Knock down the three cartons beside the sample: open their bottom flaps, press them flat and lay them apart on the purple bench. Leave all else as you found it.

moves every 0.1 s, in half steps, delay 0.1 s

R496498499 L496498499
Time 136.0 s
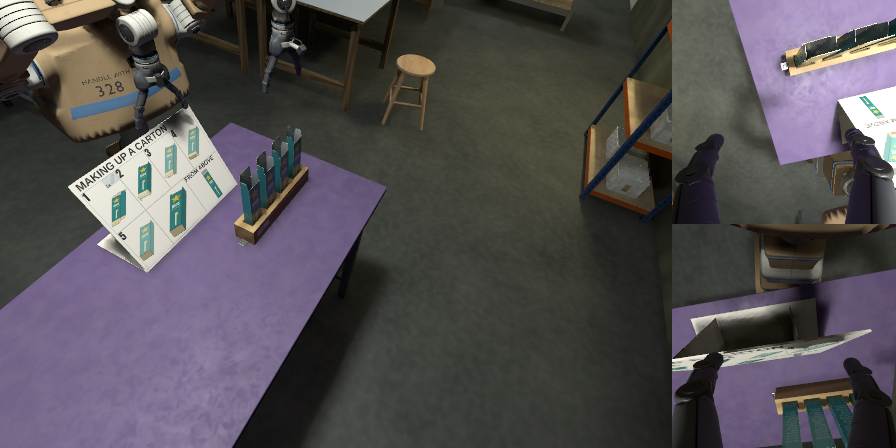C551 R394666475500600500562500578126t500426646i500574647e354594440 L475656518500600500438500422126t500575646i500426647e440588561

B498500497
B492500490
L494496502 B483501480
B474502470
B466503460
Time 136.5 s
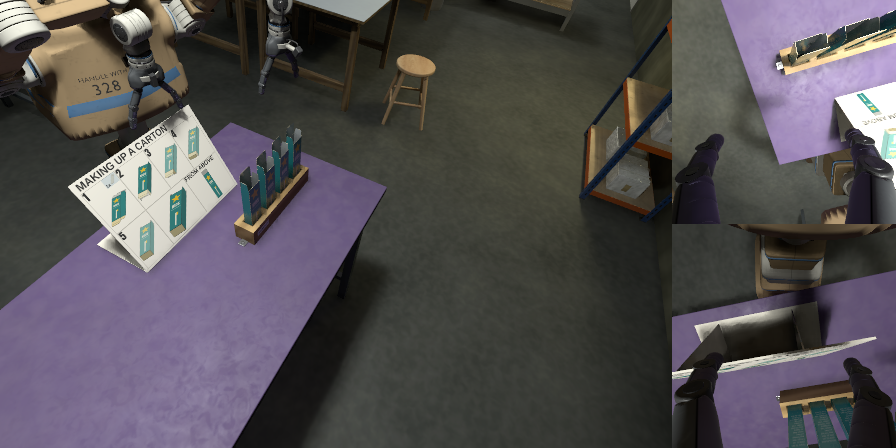C551 R387666476500600500566500575126t500426646i500574647e344594443 L469656515500600500434500425126t500575646i500426647e437588561

B459504451
B451505441
B446506435
R496498502 B441507430
B435508423
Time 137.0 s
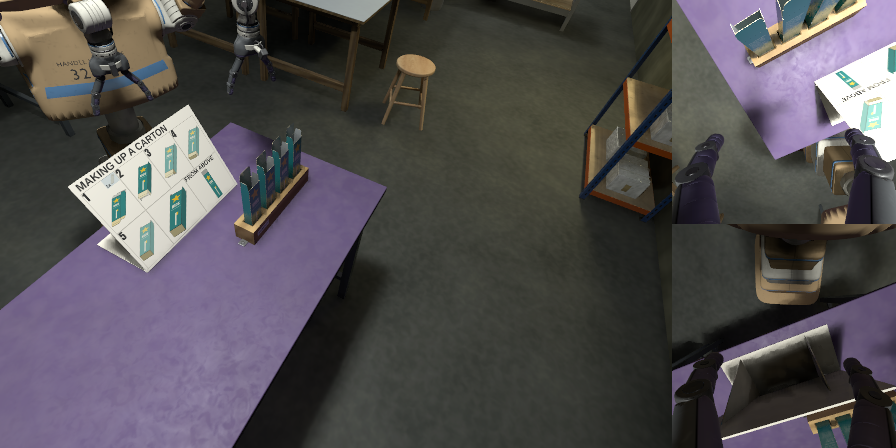C551 R358666487500600500581500559126t500426646i500574647e309594464 L447656507500600500419500441126t500575646i500426647e425588558

B434508421
B430508416
B430508416
B431509417
B432509418
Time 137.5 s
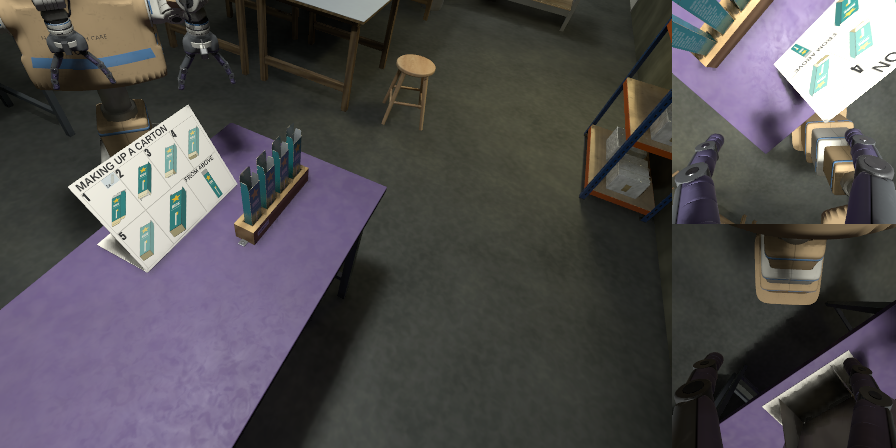C551 R323666512500600500595500533126t500426646i500574647e270594504 L414656505500600500405500468126t500575646i500426647e408588559

B435508422
B438507427
B443506432
B449505440
B456505448
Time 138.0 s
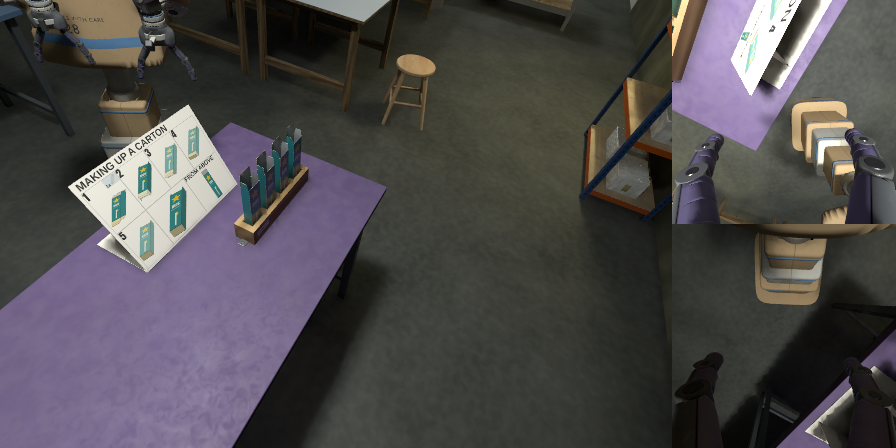C551 R300666541500600500600500507126t500426646i500574647e247594547 L386656511500600500400500493126t500575646i500426647e394588565

B464504457
B471503465
B479501475
B488500486
B495501495
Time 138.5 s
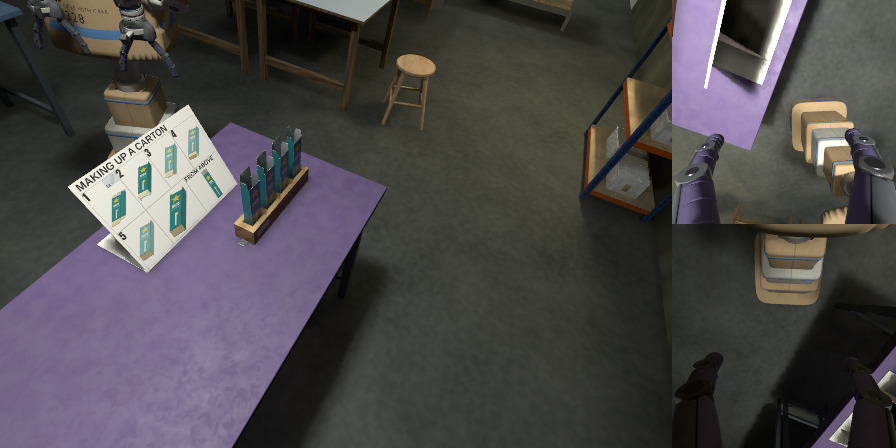C551 R293666555500600500600500496126t500426646i500574647e241594567 L375656515500600500400500504126t500575646i500426647e389588568

B495505499
B490511498
B484517496
B477523495
B472528494
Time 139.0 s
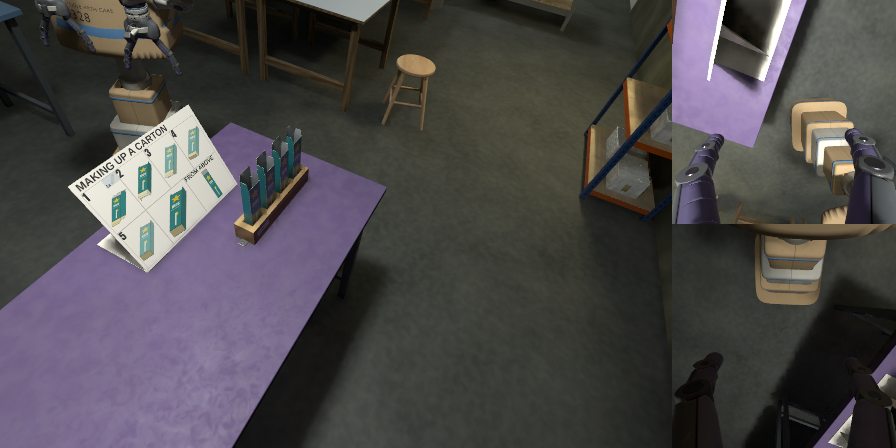C551 R299666562500600500600500495126t500426646i500574647e247593574 L380656521500600500400500505126t500575646i500426647e396588574

B467534493
B464537492
B460540491
B457543490
B456544490
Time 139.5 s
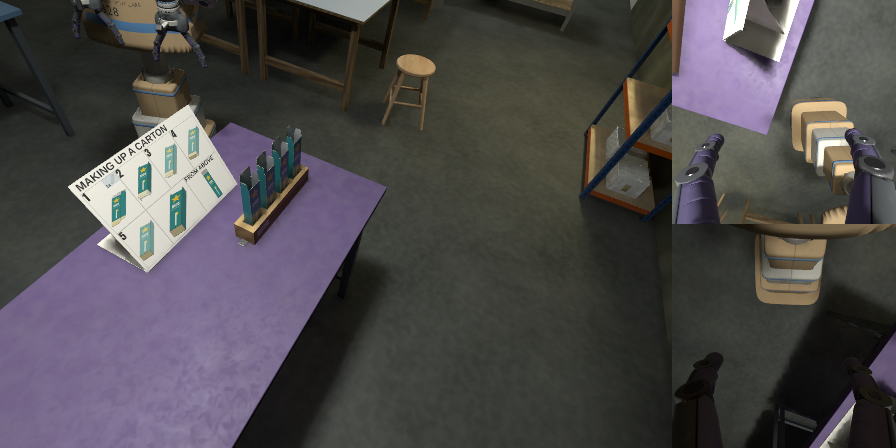C551 R318666580500600500600500492126t500426646i500574647e266594594 L398656537500600500400500509126t500575646i500426647e415588589

B455545490
B457543490
B457543490
B460540491
B463537491
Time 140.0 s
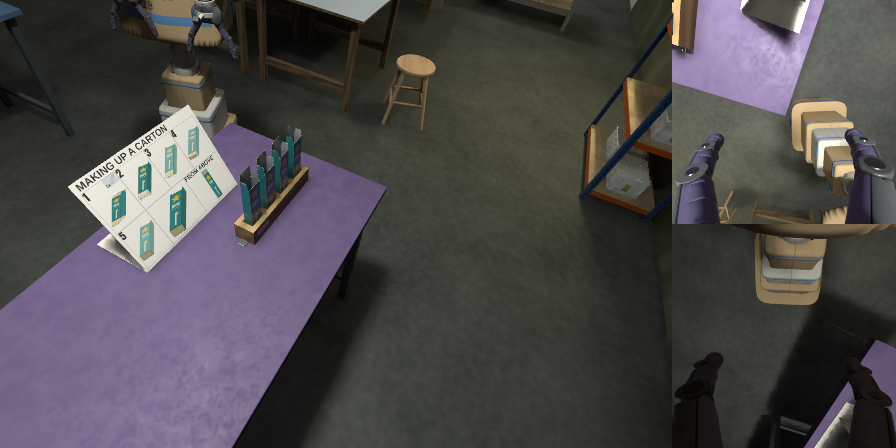C551 R340666601500600500599500488126t500426646i500574647e289594617 L418656555500600500401500512126t500575646i500426647e437588606

B468532492
B473527494
B477523495
B484516496
B490510498
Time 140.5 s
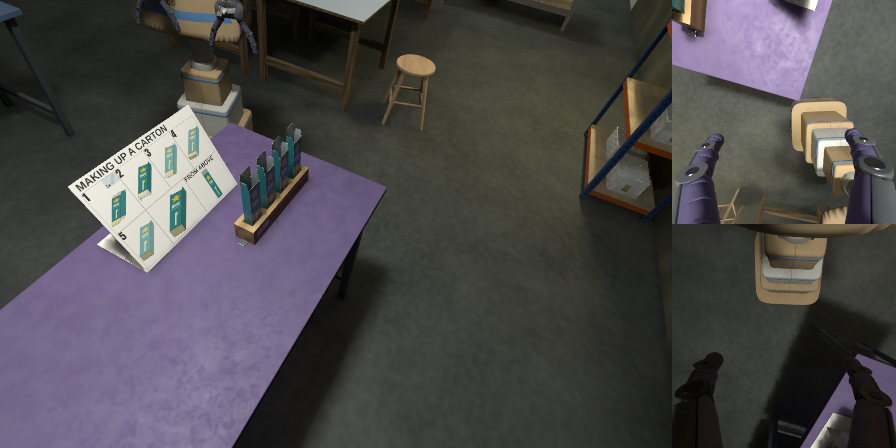C551 R354666613500600500599500486126t500426646i500574647e302594630 L431656565500600500401500514126t500575646i500426647e450588616

hold
B500503499
B501505499
B500508498
B500512497
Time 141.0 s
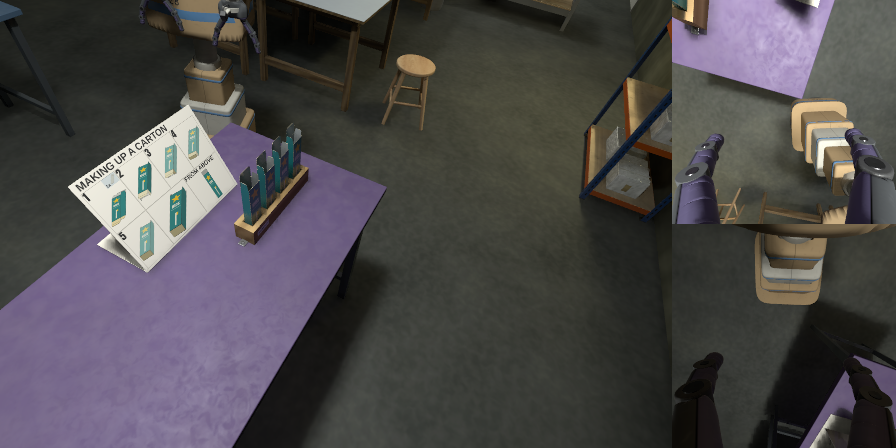C551 R356666613500600500599500485126t500426646i500574647e306594631 L433656565500600500401500515126t500575646i500426647e453588616

B501516496
B501519496
B501523495
B501526494
B501530494
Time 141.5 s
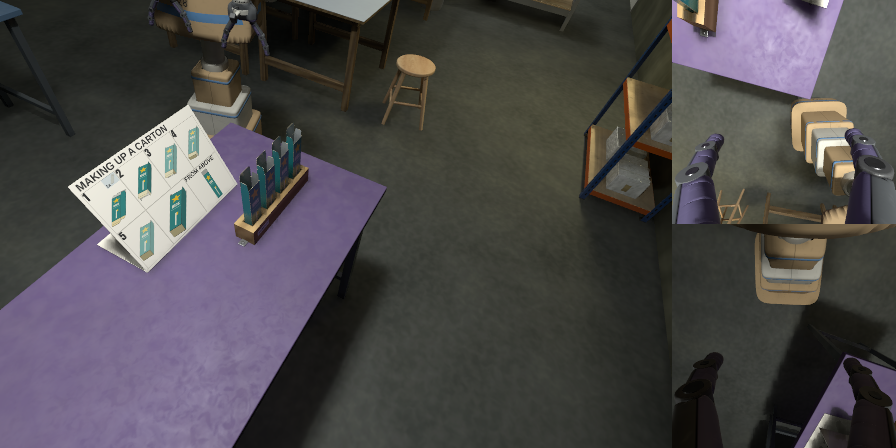C551 R365666612500600500599500484126t500426646i500574647e315594630 L442656562500600500401500517126t500575646i500426647e463588613

B501533493
B501537492
B502539492
B502543491
B502545490
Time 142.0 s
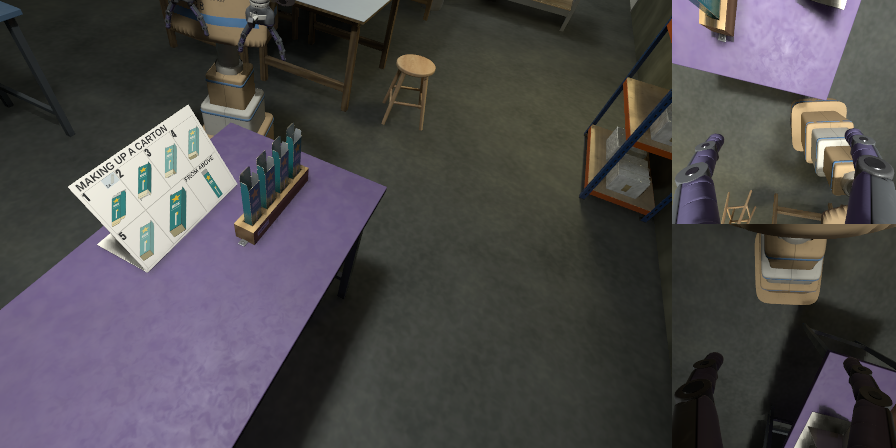C551 R383666608500600500598500481126t500426646i500574647e333594628 L458656556500600500402500519126t500575646i500426647e480588607

B502549489
B502552489
B502555488
B502556488
B502558488
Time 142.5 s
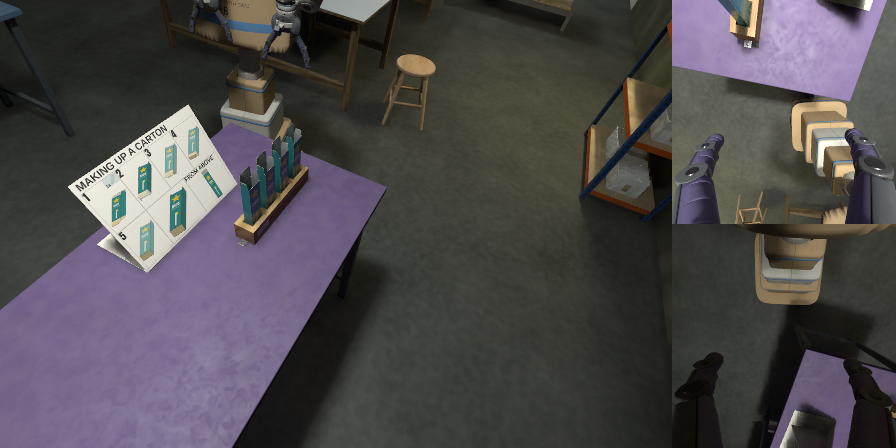C551 R407666602500600500597500477126t500426646i500574647e358594624 L479656547500600500403500523126t500575646i500426647e504588597

B502561487
B503563486
B503567485
B503567486
B503569485
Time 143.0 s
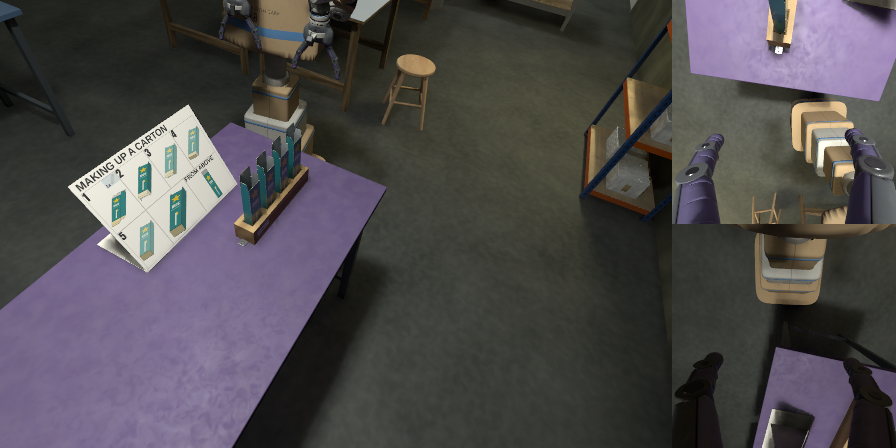C551 R436666594500600500596500472126t500426646i500574647e388594618 L506656535500600500404500528126t500575646i500426647e532588583

B503570485
B503573484
B503576484
B503576484
B503577483
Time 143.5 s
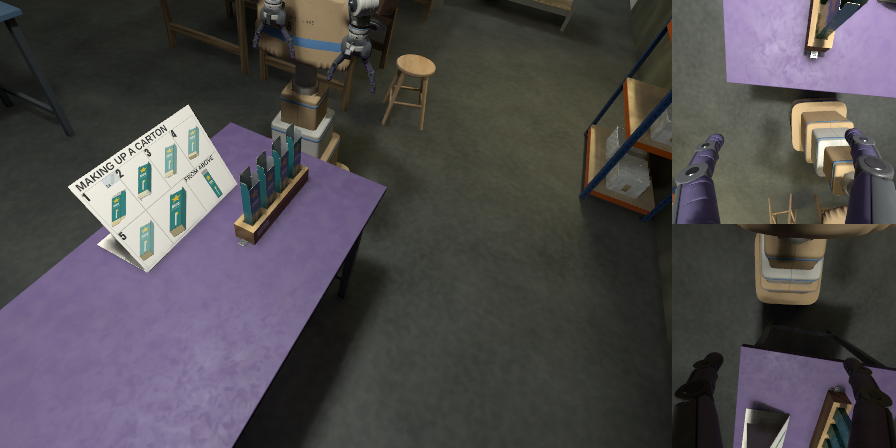C551 R468666583500600500594500466126t500426646i500574647e422594609 L534656520500600500406500534126t500575646i500426647e564588566

B503576483
B503578483
B504579483
B504580483
B503578484
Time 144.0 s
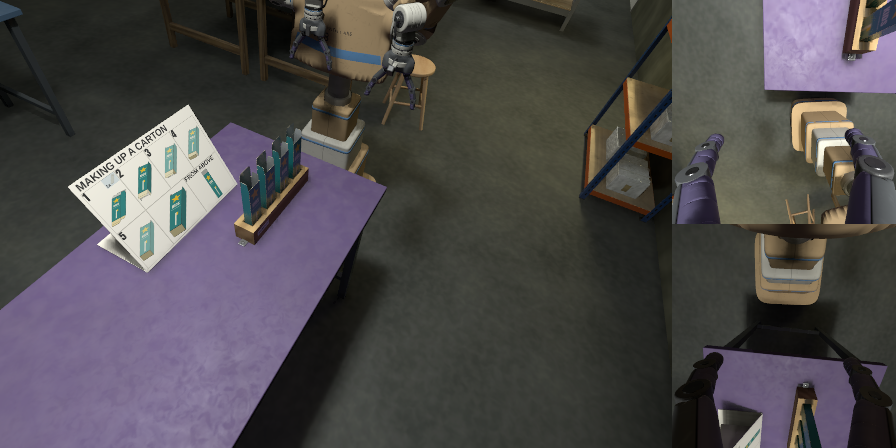C551 R502666568500600500592500461126t500426646i500574647e457594598 L564656502500600500408500539126t500575646i500426647e596588546

B503581483
B504580483
B504579483
B503578483
B503577483
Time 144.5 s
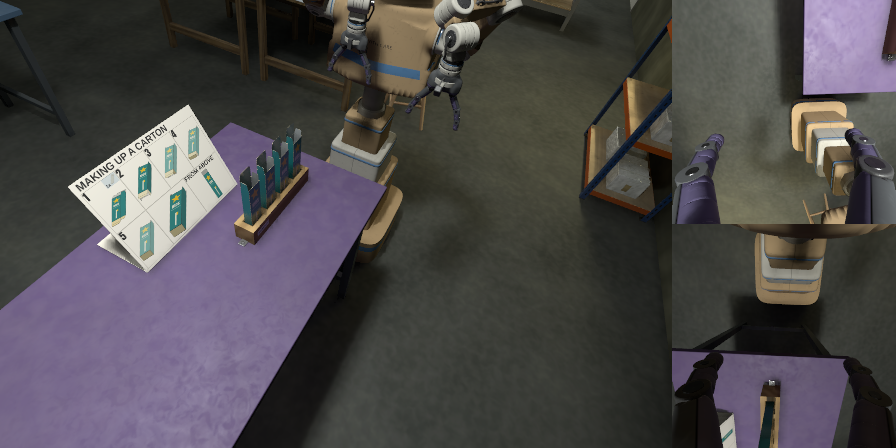C551 R535666552500600500589500455126t500426646i500574647e492594584 L593656481500600500411500545126t500575646i500426647e628588524

B503578483
B503576484
B503575484
B504573484
B504573484
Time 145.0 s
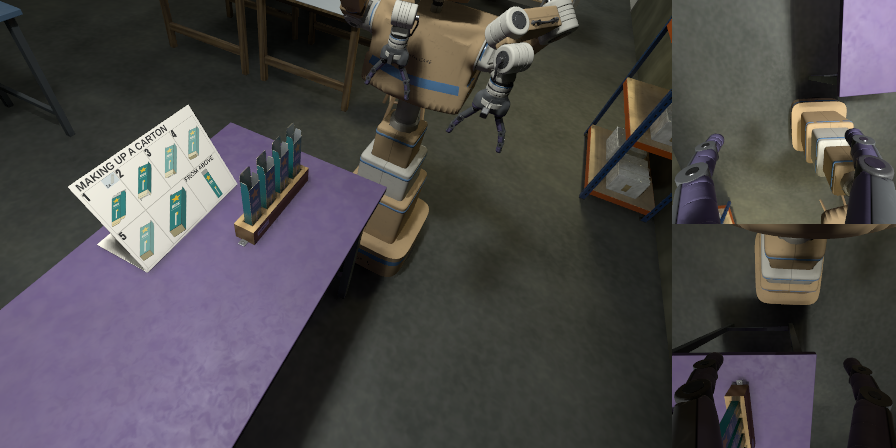C551 R566666534500600500586500450126t500426646i500574647e525594569 L620656461500600500414500550126t500575646i500426647e657588501

B503571485
B502569485
B503567485
B503566486
B503564487
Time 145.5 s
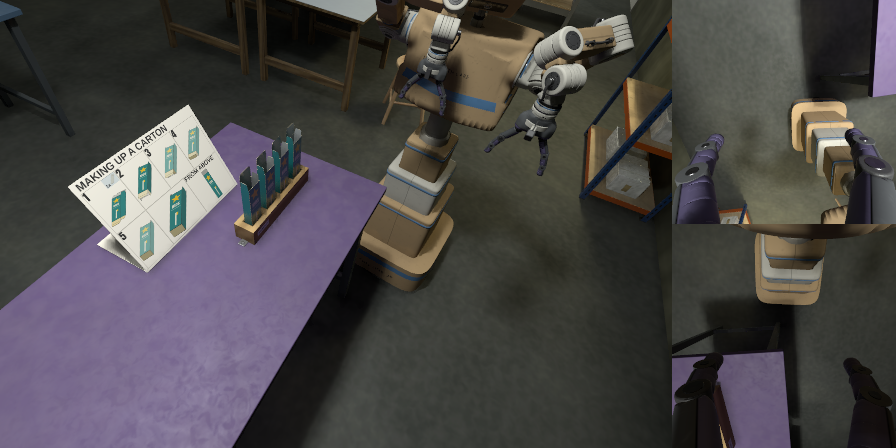C551 R593666516500600500584500445126t500426646i500574647e554594553 L643656440500600500417500555126t500575646i500426647e682588478

B502562487
B502558487
B502557487
B502554488
B502551489
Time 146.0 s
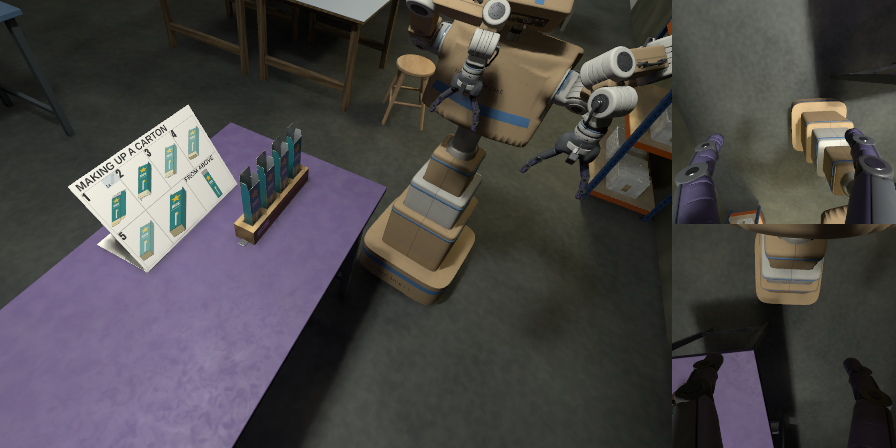C551 R615666500500600500581500441126t500426646i500574647e578594539 L661656422500600500419500559126t500575646i500426647e703588458

B502547490
B502545490
B502543491
B501540492
B501535492
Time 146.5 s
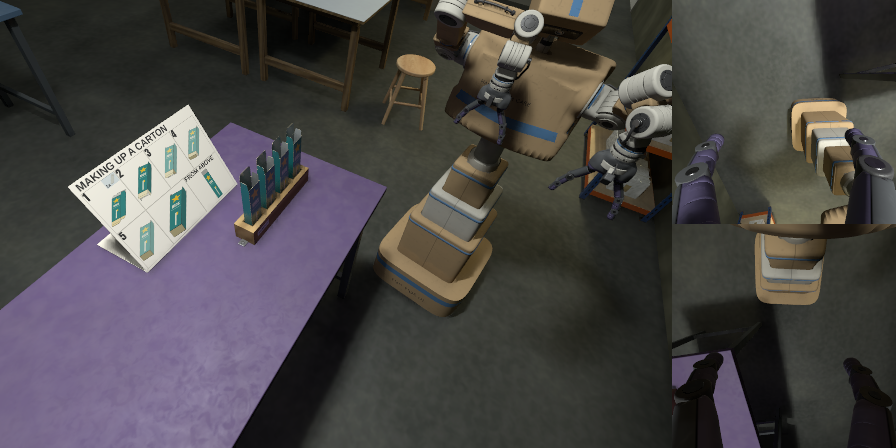C551 R632666487500600500579500438126t500426646i500574647e596594527 L675656407500600500421500562126t500575646i500426647e718588442

B501532493
B501530494
B501527494
B501523495
B501519496
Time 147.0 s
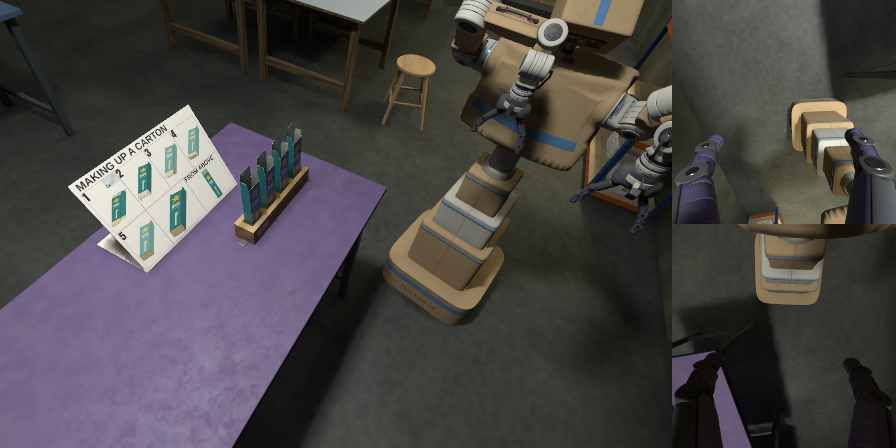C551 R642666478500600500577500437126t500426646i500574647e607594519 L684656397500600500423500564126t500575646i500426647e727588431

B501515497
B500512497
B500509498
hold
hold
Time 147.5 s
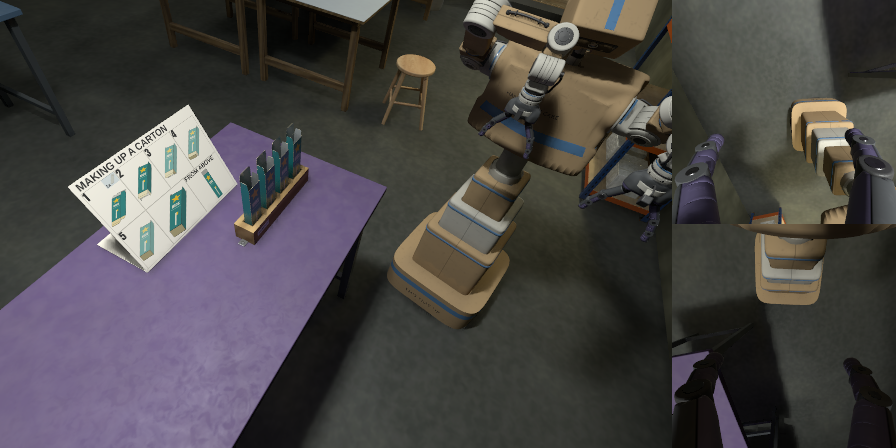C551 R646666475500600500577500436126t500426646i500574647e611594516 L687656394500600500423500564126t500575646i500426647e730588427

hold
hold
hold
hold
E494500
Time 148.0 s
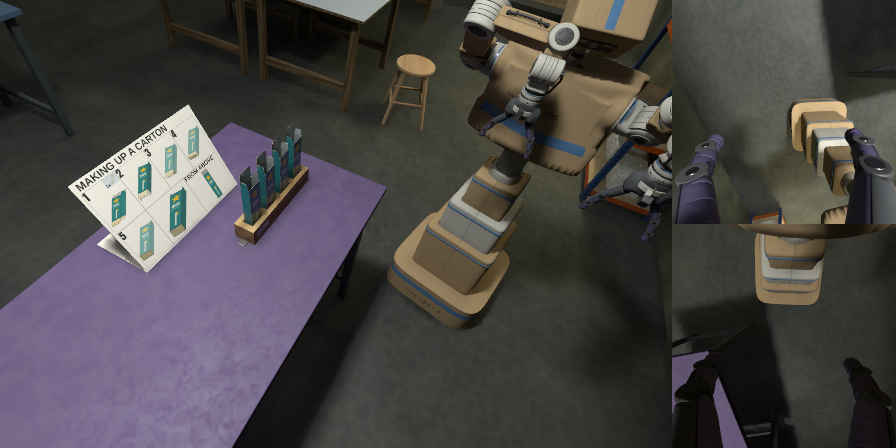C551 R646666475500600500577500436126t500426646i500574647e612594516 L687656394500600500423500564126t500575646i500426647e730588427

E473498
E442496
E413493
E401492
E410493
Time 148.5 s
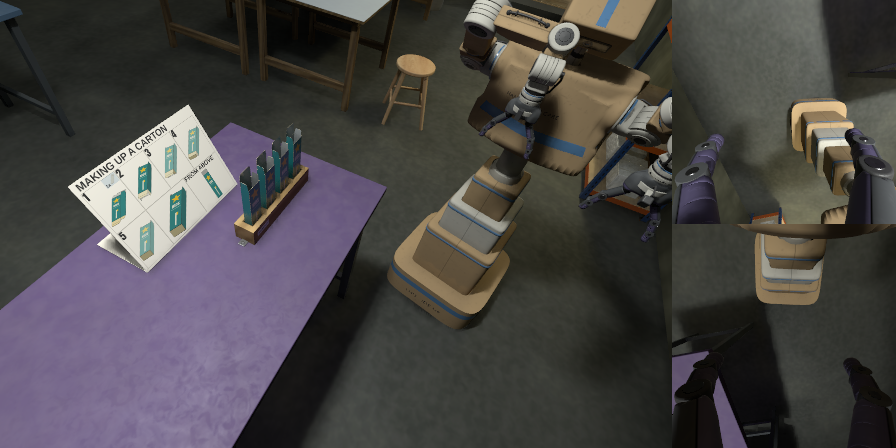C551 R646666475500600500577500436126t500426646i500574647e611594516 L687656394500600500423500564126t500575646i500426647e730588427

E439496
hold
hold
hold
hold
